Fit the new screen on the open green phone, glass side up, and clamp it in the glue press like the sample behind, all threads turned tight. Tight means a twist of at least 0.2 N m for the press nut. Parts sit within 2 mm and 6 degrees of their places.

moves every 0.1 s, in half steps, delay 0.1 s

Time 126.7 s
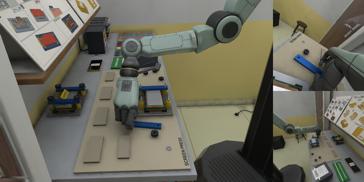C530 R494624399500600498482498402019t522530628i523583630m508552589r487548580e578553444

R500508500
R500502500
hold
hold
Rt500501500i500498500
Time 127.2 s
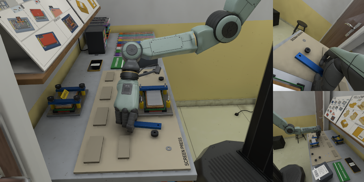C530 R494626399500600498482498402019t522530628i523583630m508552589r487548580e578552444

Rt500505500i500495500
hold
Ri500495500
Ri501495500
Rt500501500i501495500
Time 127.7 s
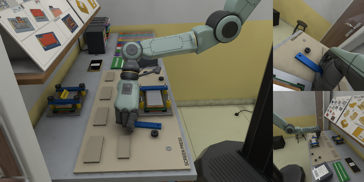C530 R494626399500600498482498402011t522534628i523577630m508552589r487548580e578552444

Rt500502500i501495500
Rt500500499i500498499
Rt501505497i501495497m500500497r500500497
Rt501510496i501491495m500500496r500500496
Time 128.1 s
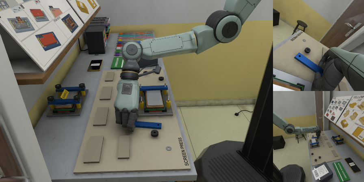C530 R494626399500600498482498402010t522535629i524574631m508552589r487548580e578552444

Rt501511496i502490495
Rt501512496i502488495m500500496r500500496
Rm500500496
Rm500500496r500500497
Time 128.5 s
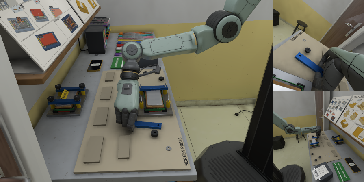C530 R494626399500600498482498402008t523536628i524574630m508553584r487549575e578552444

Rm500500496r500501497
hold
R500494500m500500496r500501497
R500488500
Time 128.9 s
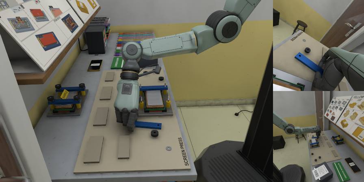C530 R494626399500600498482498402008t523536628i524574631m508553579r487549571e578553444

R500480500m500501497r500501497
R500474500
R500472500
R500476500r499501499
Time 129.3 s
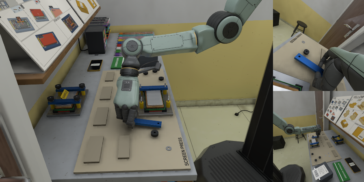C530 R494622399499600498482498402008t523536628i524574631m508553576r487550568e579553444

R500486500
R500494500
hold
hold
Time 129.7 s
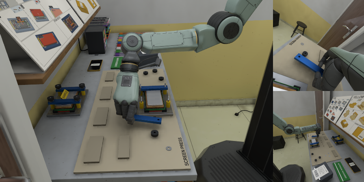C530 R494619399499600498482498402009t523536628i524574631m508554576r486551567e579553444

R502484507500498500500
R507468517500496500500
R518460535499492497500
R529460555498486493500
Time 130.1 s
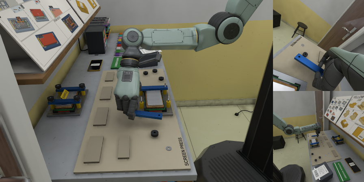C530 R496613403500600498486498401009t523536628i524574631m508554576r486551567e581554446

R532464566499482491500
R532472566499482491500
R530482558498486493500
R525494548499488496500
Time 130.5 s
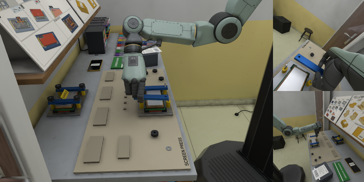C530 R504607417505600496498496400009t523536628i524574631m508554576r486551567e582555452

R515506532
R507514517501498496500
R505512506
hold
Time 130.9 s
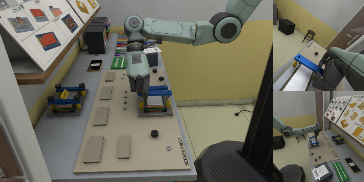C530 R506609421506600497501497400009t523536628i524574631m508554576r486551567e583556453

hold
hold
R500502500
R500506500502500501500
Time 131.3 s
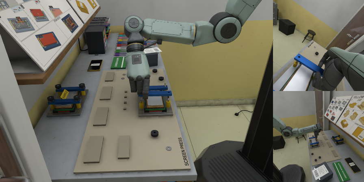C530 R506609421507600497501497400009t523536628i524574631m508554576r486551567e583556453

R500506500
R500506500
R500506500
R500506500
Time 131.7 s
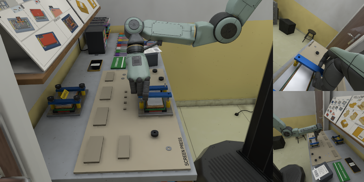C530 R506611421506600498501498400009t523536628i524574631m508554576r486551567e583556453

R500506500
R500506500
hold
hold
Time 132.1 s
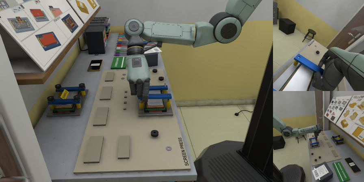C530 R506612421506600498501498400009t523536628i524574631m508554576r486551567e583556453

hold
R502510501
R502520501
R500520500
R498514499
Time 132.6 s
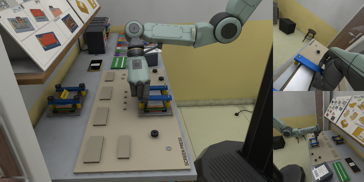C530 R506615421506600498501498400009t523536628i524574631m508554576r486551567e583556453

R500508500
hold
hold
hold
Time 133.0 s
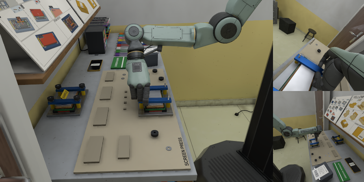C530 R506616421506600498501498400009t523536628i524574631m508554576r486551567e583556453

R500500500t500506498i501494497
Rt501500500i500499500
Rt500499500i500501500
Rt500499500
Rt500499499i500501499
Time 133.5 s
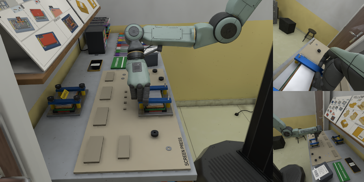C530 R506616421506600498501498400010t523535629i524575631m508554576r486551567e583556453

Rt500498500
Rt500494502i499505500m500500501r500500501
Rt500494500i499507500m500499506r500498506
Rt499497500m500500507r501499506
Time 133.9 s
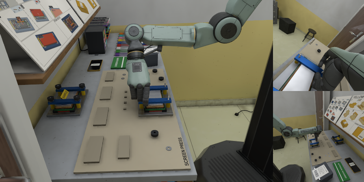C530 R506616421506600498501498400016t523531630i523578631m508554576r486551568e583556453

Rt500500499m500500507r501499506
Rm500500507r501499506
Rt500501500m499499506r500499506
Rm499499505r500499504
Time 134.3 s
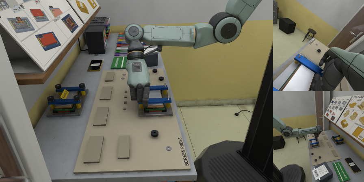C530 R506616421506600498501498400019t523530629i523583630m508553586r487549576e583556453

Rm500500503
Rm500501503
Rr500500501
Rm500501503
R501494498t500503500i501496500m500500501
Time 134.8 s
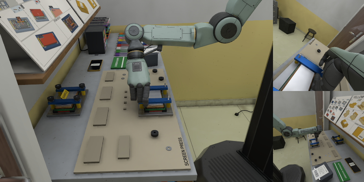C530 R506616422506600498501498400018t522530629i523583630m508552589r487549580e583556453

R502478494t500505500i501495500
R507470477500504500500t500500499i500499500
R519474447499512502500t500504498i500497498m500500498r500500498
R526486422501520503500t500498500i500499500m500500499r500499500
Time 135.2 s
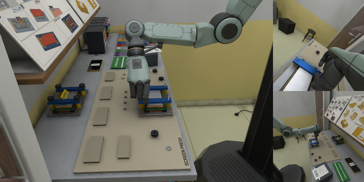C530 R507612419506600498500498400013t522533629i523579630m508552590r487549580e584556452

R529500408501526503500t500502500m500500501r500499500
R528510404501528503500t500503499i500496499m500500499r500500499
R529514406501530504500t500500501i500499500m500500501r500501500
R529516406499530504500t500501500i500499500
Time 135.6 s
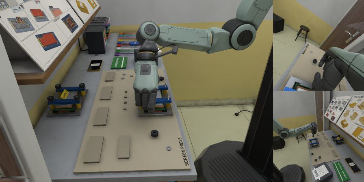C530 R513611400504600499481499402011t522534628i523578630m508552589r487548579e595561447

R529516406499530504500t500499501i500502501r500500501
R527518412501528504500
R525520420499524504500
R518518436499518504500
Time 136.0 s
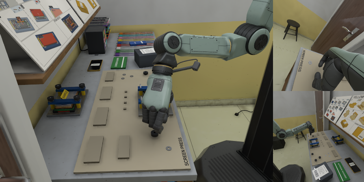C530 R519615377501600499457500409011t522535629i524578630m508552590r487548580e607564441

R513520458499510504500
R507516477
R502506492497502501500
hold
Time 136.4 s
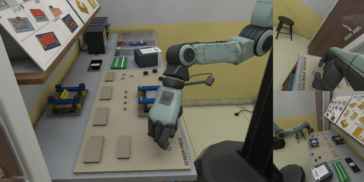C530 R522619369499600499451498413011t522535629i524578630m508552590r487548580e608565440

R500500500500500500500
R500500500
R500506500
R500518500
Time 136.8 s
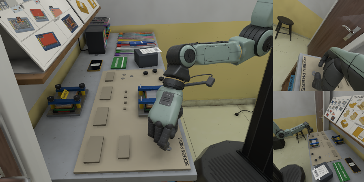C530 R522619369499600498451498413011t522535629i524578630m508552590r487548580e608565440

R500526500
R500528500
R500524500
R500516500
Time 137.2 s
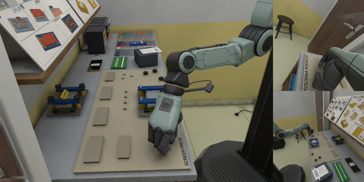C530 R522625369499600498451498413011t522535629i524578630m508552590r487548580e608565440

R500510500
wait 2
Rt500502500i500499500
Rt500505500i500495500
hold
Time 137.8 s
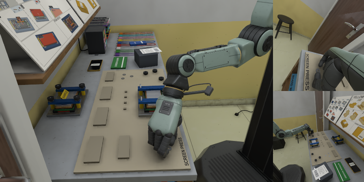C530 R522626369499600498451498413011t522535629i524578630m508552590r487548580e608565440

Ri500495500
Ri501495500
Rt500501500i501495500
Rt500501500i501495500
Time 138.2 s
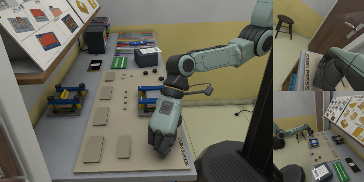C530 R522626369499600498451498413003t522540629i524571630m508552590r487548580e608565440

Rt500499500i499500500
Rt500501499i500499499m500500499r500500499
Rt500503498i500497498m500500496r500500496
Rt500505498i501495498
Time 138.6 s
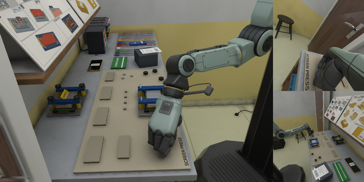C530 R522626369499600498451498413003t522539629i524570630m508552589r487548579e608565440

Rm500500496r500500496
Rm500500496r500500497
Rm500500496r500500497
Rm500500496r500500497
